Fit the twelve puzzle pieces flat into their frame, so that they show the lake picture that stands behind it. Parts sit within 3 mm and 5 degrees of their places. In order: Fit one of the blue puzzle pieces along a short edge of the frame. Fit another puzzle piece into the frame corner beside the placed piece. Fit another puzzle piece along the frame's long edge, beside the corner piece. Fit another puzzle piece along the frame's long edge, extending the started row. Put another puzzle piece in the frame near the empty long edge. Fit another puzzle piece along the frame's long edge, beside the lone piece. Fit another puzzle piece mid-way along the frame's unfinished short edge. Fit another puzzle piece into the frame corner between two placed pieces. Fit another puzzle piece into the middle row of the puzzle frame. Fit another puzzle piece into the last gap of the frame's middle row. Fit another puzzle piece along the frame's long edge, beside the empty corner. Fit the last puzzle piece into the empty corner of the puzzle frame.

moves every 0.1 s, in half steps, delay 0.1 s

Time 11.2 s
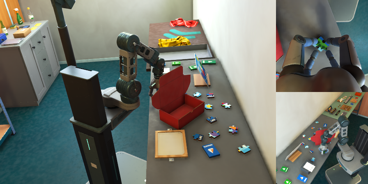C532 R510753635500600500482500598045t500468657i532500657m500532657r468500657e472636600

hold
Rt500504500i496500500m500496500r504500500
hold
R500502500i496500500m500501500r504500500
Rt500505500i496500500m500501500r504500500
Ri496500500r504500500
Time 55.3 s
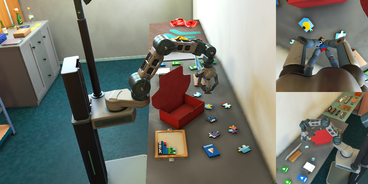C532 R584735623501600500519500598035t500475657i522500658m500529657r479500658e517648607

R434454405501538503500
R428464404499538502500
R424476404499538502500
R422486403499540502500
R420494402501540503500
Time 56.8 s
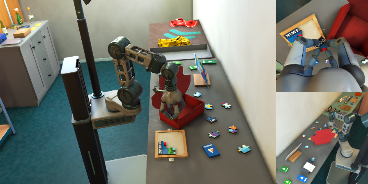C532 R521727550501600500597499526035t500475657i522500658m500529657r479500658e461636581

R445570442499536502500
R456566455500530500500
R470556471498520499500
R485544485497510501500
R496526495
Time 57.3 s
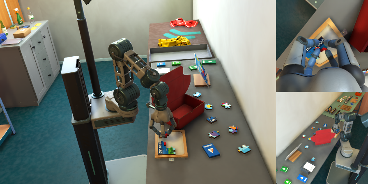C532 R507744536500600501600500496035t500475657i522500658m500529657r479500658e464636574

R498512499
hold
R498500499
hold
hold
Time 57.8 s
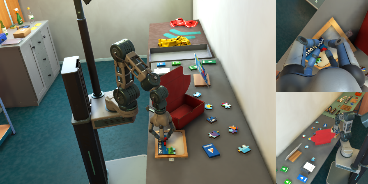C532 R506748535500600500600500495035t500475657i522500658m500529657r479500658e466636572

hold
hold
hold
R501500503
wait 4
R501502503
R501504503
R500508500
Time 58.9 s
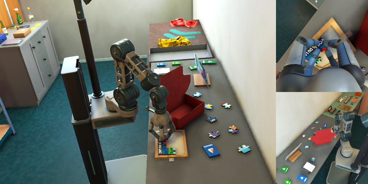C532 R507748535500600500600500495035t500475657i522500658m500529657r479500658e466636572

R501510498
R501510498
hold
hold
R498502499
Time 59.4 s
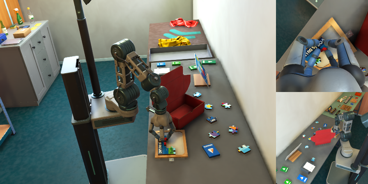C532 R507749535500600499600500495035t500475657i523500658m500529657r479500657e467636571

R498494499
hold
R500494500
hold
hold
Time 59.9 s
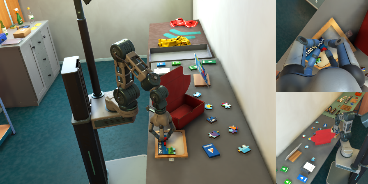C532 R507748535500600500600500495035t500475657i522500658m500529657r479500657e466636572

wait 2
R498502499500502500500
R498506499
R500508500
R501508498
R501508498
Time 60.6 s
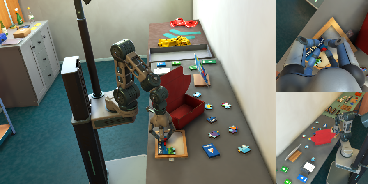C532 R507749535500600500600500494035t500475657i522500658m500529657r479500657e467636571

R500506500
hold
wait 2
Rm500494498r507500497
Rt500496500i501500499m500501499r497500499
Rt500482502i518500501m500514501r480500501
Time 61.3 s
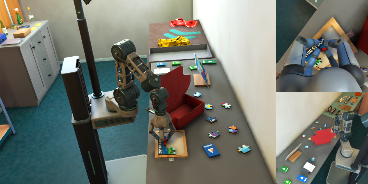C532 R507750535500600500600500494035t500475657i522500658m500529657r479500657e467636571

Rt500476501i526500500m500523501r475500501
Rt500476500i529500500m500522501r471500500
hold
Rr489500499
hold
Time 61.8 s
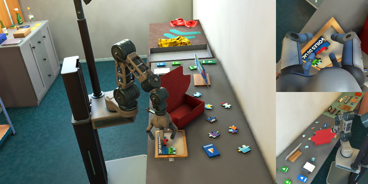C532 R507750535500600500600500494085t500447657i552500658m500552658r449500658e467636571

Ri501500500
R500498500
R500496500
R500490500
R504480502
R513462514502496501500
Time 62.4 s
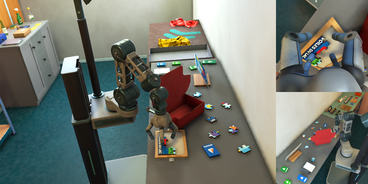C532 R507749535500600500600500494088t500446657i554500658m500553658r447500657e466636572

R526446527504492502500
R548434547503488504500
R566428564504484505500
R579436577504482505500
R585450584503484506500
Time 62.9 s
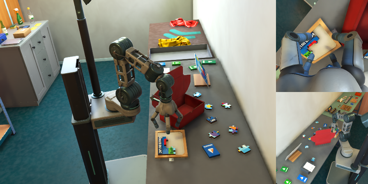C532 R518732546497600502600502504088t500446657i554500658m500553658r447500657e466636580

R592470593501484507500
R595484594501486507500
R595494594501486507500
R595498594500486509500
R594500596498486508500
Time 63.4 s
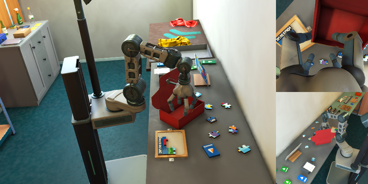C532 R540726568491600502598509517088t500446657i554500658m500553658r447500657e481636585

R592500597499486506500
R589500598498486504500
R585500601498488504500
R579500609497488501500
R568502612497488496500
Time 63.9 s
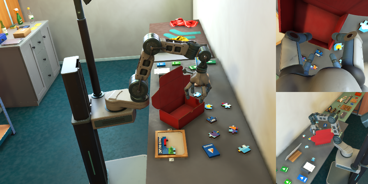C532 R567726597484599498594516529088t500446657i554500658m500553658r447500657e510643599

R554508618499486493500
R540520618498482490500
R524540605498476486500
R508558588498470483500
R499566558499470481500
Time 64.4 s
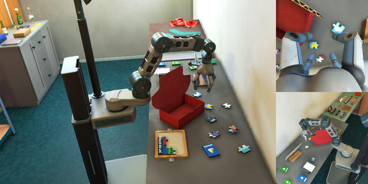C532 R578731625491599494590511543088t500446657i554500658m500553658r447500657e517647613

R495566536499474484500
R495556518502480488500e496502498
R496542507502488492500
R498524499502494496500
R500510500
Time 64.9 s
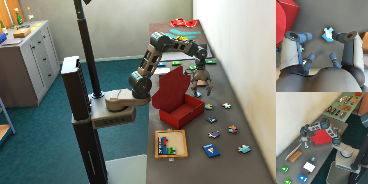C532 R578747634504600493579501561088t500446657i554500658m500553658r447500657e516647617

R500502500501500498500
R500500500
hold
hold
R500506500
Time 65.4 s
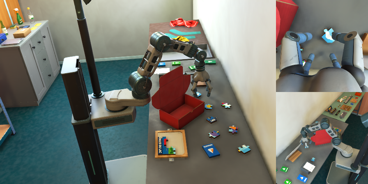C532 R578748635505600493579500561088t500446657i554500658m500553658r447500657e516647617

R499510497
R501512498
R500512500
R500512500
R500512500
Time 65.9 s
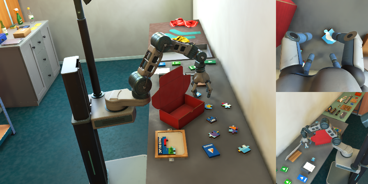C532 R578751634505600493579500561088t500446657i554500658m500553658r447500657e517648617

R504506500
R512506499
R520504501
R522504500498502499500
R523504503
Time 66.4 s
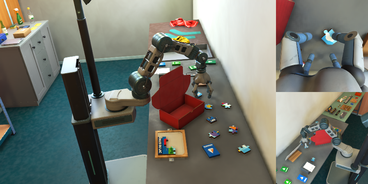C532 R580751635505600494579500561088t500446657i554500657m500553658r447500657e519649618

R521504502
R512504502
hold
R502504501
hold
Rt500506500i494500501m500494500r506500500
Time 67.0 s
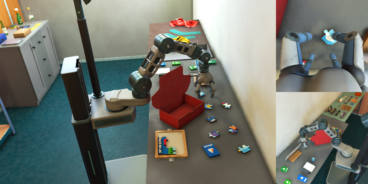C532 R584751635505600494579500561088t500446657i554500657m500553658r447500657e521651618

R499494502t500512500i488500500m500488500r512500500
R498484504t500512500m500488500r512500500
R488480514502500501500t500512500i488500500m500487500r512500500
R476484524506500505500t500512500i488500500m500488500r512500500
R470494527510500507500t500502499i496500499m500496499r503500499
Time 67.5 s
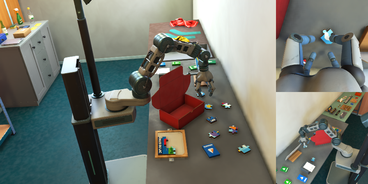C532 R583749636505600494580500561063t500459657i542500657m500541658r458500657e520650619

R473498526508500506500t500508497i486500496m500486495r514500496
R482500518504500505500t500502500i496500499m500496499r503500499
R491500509t500510498i486500496m500486496r514500496
R499500502502500501500t500514495i480500492m500480492r520500492
Rt500500501i500500501m500500501r500500501
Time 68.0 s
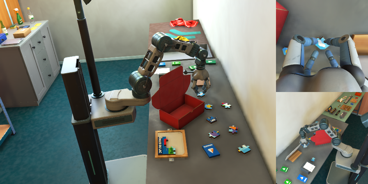C532 R577748642500600499580500561041t500469656i530500655m500528655r470500655e518649619

R501500498t500494503i508500504m500510504r491500504
Ri513500506
hold
hold
hold
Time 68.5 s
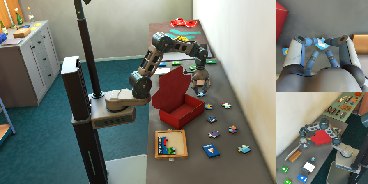C532 R577748642500600500580500561043t500468657i531500657m500531657r469500657e518649618

R499500497i501500500
hold
R500500500
hold
hold
R504512497500502500500
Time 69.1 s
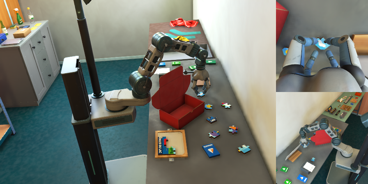C532 R577748642500600500580500561045t500468657i532500657m500532657r468500657e518649618

R505522496500504500500
R504524497500504500500
R500520500
R500512500
hold
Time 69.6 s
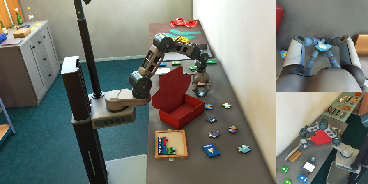C532 R578752641500600500581500559045t500468657i532500657m500532657r468500657e520650619

hold
Rt500505500i495500500m500496500r504500500
hold
Rt500505500m500495500r504500500
Rt500506500i495500500m500494500r504500500
Rt500506500i495500500r504500500
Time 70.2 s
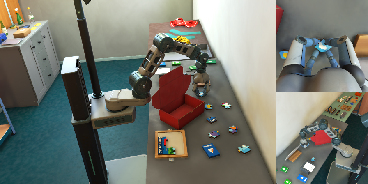C532 R578753641500600500581500559040t500471658i528500657m500530658r471500657e520650619

Rt500506499i495500500m500494499r504500500
Rt500501499i495500500m500499499r504500500
Rt500501499i495500500r504500500
Ri500500499r504500500
R500504500i501500500m500499500r504500500
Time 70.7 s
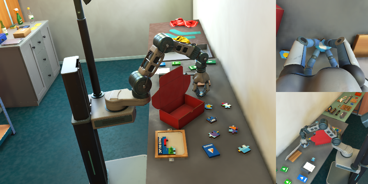C532 R578752641500600500581500559035t500474658i522500658m500528658r477500657e520650619

Rr504500500
Ri499500500r501500500
R501504498t500504499i495500498m500495498r505500498
Rt500505498i493500497m500492497r507500497
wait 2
R500496500
R501486498
R505460496m500494497r505500497
